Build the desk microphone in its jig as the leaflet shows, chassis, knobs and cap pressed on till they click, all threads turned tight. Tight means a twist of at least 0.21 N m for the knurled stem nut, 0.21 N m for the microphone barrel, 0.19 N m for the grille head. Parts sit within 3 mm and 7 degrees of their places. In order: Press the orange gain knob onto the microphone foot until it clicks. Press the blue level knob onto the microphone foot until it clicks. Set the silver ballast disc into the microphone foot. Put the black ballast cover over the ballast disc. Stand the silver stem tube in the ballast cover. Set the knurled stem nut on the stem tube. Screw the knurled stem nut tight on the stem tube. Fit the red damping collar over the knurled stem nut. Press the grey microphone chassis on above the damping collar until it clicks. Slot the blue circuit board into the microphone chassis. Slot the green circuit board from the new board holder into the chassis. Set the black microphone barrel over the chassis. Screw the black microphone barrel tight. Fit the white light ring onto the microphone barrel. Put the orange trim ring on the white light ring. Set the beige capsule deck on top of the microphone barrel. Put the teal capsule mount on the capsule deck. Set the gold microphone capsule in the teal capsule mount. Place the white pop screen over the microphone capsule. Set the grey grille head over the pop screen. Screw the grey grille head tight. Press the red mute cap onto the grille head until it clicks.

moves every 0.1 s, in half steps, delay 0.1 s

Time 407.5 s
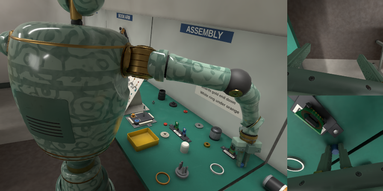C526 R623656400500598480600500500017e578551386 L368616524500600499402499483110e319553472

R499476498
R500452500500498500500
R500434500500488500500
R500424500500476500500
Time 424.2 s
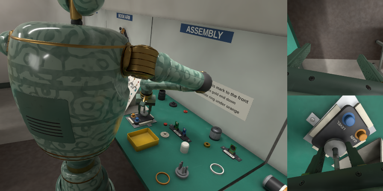C526 R512646484500598521400500501049e568571432 L368616524500600499402499483110e319552472

R499510498
R499510498
R499510498
R500508500
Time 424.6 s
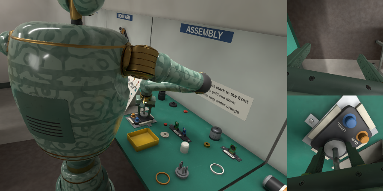C526 R512649484500598521400500501049e567572432 L368616524500600499402499483110e319552472

R500508500
hold
hold
R499502498500500500519
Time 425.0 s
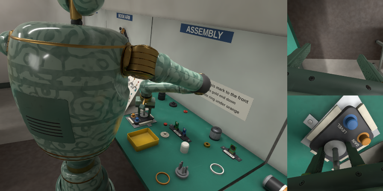C526 R512650484500598522400500501049e567573432 L368616524500600499402499483110e319552472

hold
hold
hold
R502494499
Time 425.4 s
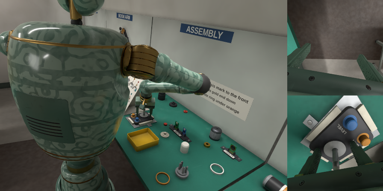C526 R511650484500598522400500501068e567573432 L368616524500600499402499483110e319552472

R502476499
R500452500
R498432501
R500420500
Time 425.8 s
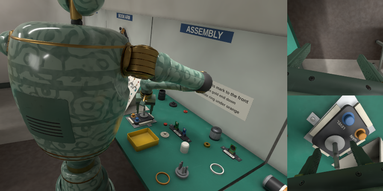C526 R512638484500598522400500501068e569568432 L368616524500600499402499483110e319552472

R500416500
R503418501
R519428510500504500500
R540446519502510499476
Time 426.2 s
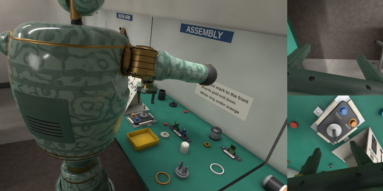C526 R514622485500597522400500503063e572559431 L368616524500600499402499483110e319552472

R569478533504518499500
R593504545506526500500
R603512552508528499500
R601514554510528498500
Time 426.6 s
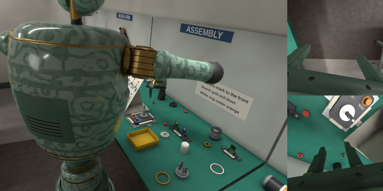C526 R532622494505597525402500519044e575557425 L368616524500600499402499483110e319552472

R598510562510528498500
R590512569509526496500
R575518580509526496500
R561528588507526497500e475512555
